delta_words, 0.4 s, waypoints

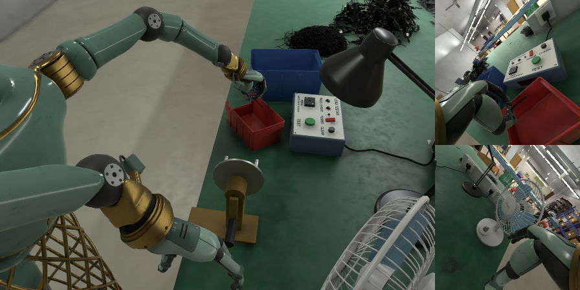R -27 460 256, 0 100 0, 98 0 -18, 81, tips 13 -10 103, 18 89 104, 3 90 105. L 105 626 901, 6 100 4, -83 8 -55, 0, tips 16 -34 91, 18 -43 92, 5 -37 54. Camera 1498, 0 67 74, 100 1 0

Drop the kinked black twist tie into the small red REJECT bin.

R near 1 tipaway 0 L left 3 down 24 away 19 ccw 2t500495497i499505497m500500500
